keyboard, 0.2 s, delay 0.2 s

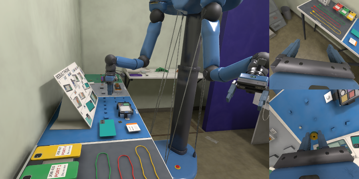R -151 372 1119, 0 100 0, -10 0 -100, 27. L 422 216 601, -54 64 -54, -71 0 70, 94. Base. Camera 438, 1 29 96, 100 -4 0

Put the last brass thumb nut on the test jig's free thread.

R> d5 r1 w32 q13 x27
